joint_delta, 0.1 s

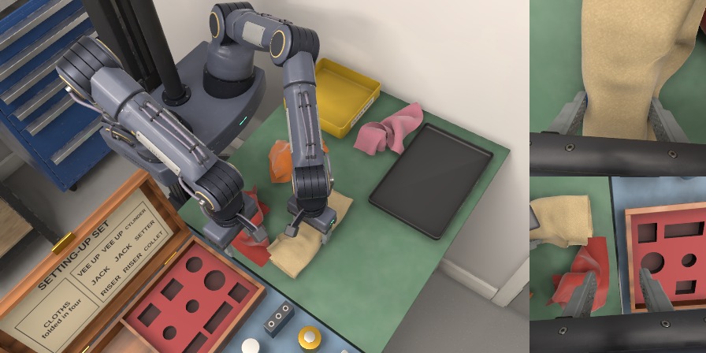R joints -9 25 -18 88 -14 66 -1, 488 -291 172, 0 0 -100, 0 -100 0, 50. L joints -25 75 16 52 -35 69 -42, 554 -117 16, 0 0 -100, -100 -1 0, 70. Torso joints 524. Camera 889 -548 1091, -41 38 -83, 78 62 -10

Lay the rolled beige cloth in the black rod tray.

R500500500501500500500500 L498494501497502508498490
